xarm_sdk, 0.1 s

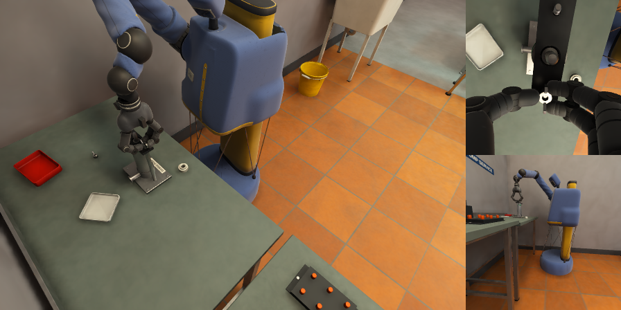R 542 278 1008, -1 0 -100, -98 -20 1, 8, tips 0 -17 158, 15 13 160, -15 14 160. Base. Camera 705 942 1697, -42 -50 -76, -79 61 4
arm.set_servo_cartesian([542.0, 277.8, 1008.2, 179.5, -0.2, -78.3])
arm.set_gripper_position(42)
arm.move_thumb(0.0, -16.7, 157.9)
arm.move_index(15.2, 13.2, 159.7)
arm.move_middle(-15.2, 13.5, 160.0)
base.move(0.0, 0.0, 0.0)

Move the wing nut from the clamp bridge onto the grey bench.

arm.set_servo_cartesian([543.2, 277.3, 1025.2, 179.5, -0.2, -78.3])
arm.set_gripper_position(0)
arm.move_thumb(0.0, -11.7, 155.9)
arm.move_index(15.2, 9.3, 157.7)
arm.move_middle(-15.2, 7.7, 158.0)
